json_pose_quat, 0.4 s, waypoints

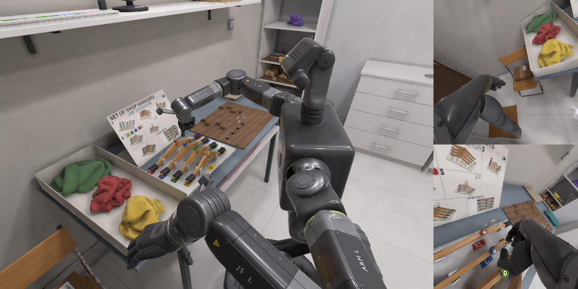R 528 -316 172, 1 0 -100, 15 -99 1, 9, tips 18 30 106, 18 65 108, 7 44 74, -10 40 66, -21 39 60. L 357 383 293, 0 0 -100, -100 0 0, 96, tips 15 12 123, 21 -106 124, 4 -106 125, -13 -107 122, -28 -104 102. Base. Camera 186 653 806, 15 -81 -57, -98 -18 0
{"right": {"position": [0.528, -0.316, 0.172], "rotation": [0.002, 0.997, 0.074, 0.005], "gripper": 0.009, "thumb": [0.018, 0.030, 0.106], "index": [0.018, 0.065, 0.108], "middle": [0.007, 0.044, 0.074], "ring": [-0.010, 0.040, 0.066], "little": [-0.021, 0.039, 0.060]}, "left": {"position": [0.357, 0.383, 0.293], "rotation": [0.003, 0.707, -0.707, 0.000], "gripper": 0.096, "thumb": [0.015, 0.012, 0.123], "index": [0.021, -0.106, 0.124], "middle": [0.004, -0.106, 0.125], "ring": [-0.013, -0.107, 0.122], "little": [-0.028, -0.104, 0.102]}, "base": [0.000, 0.000, 0.000]}

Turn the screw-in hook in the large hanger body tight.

{"right": {"position": [0.526, -0.318, 0.196], "rotation": [0.000, 0.929, 0.371, 0.002], "index": [0.018, 0.064, 0.108], "ring": [-0.010, 0.040, 0.065], "little": [-0.022, 0.039, 0.059]}, "left": {"position": [0.355, 0.382, 0.294], "rotation": [0.001, 0.707, -0.707, 0.000]}, "base": [0.000, 0.001, 0.000]}
